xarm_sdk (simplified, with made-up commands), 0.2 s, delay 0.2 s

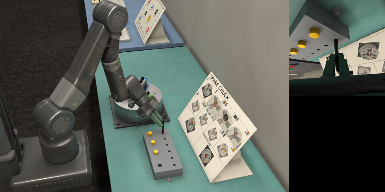R 506 94 99, 53 -47 -71, 67 74 0, 8. Base. Camera 195 -969 1051, 17 79 -59, 98 -22 0
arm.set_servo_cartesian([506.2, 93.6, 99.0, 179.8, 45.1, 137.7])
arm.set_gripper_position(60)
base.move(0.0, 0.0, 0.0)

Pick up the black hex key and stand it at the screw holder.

arm.set_servo_cartesian([506.2, 93.0, 68.6, 179.9, 45.0, 138.3])
arm.set_gripper_position(0)
base.move(-0.1, -0.1, 0.0)
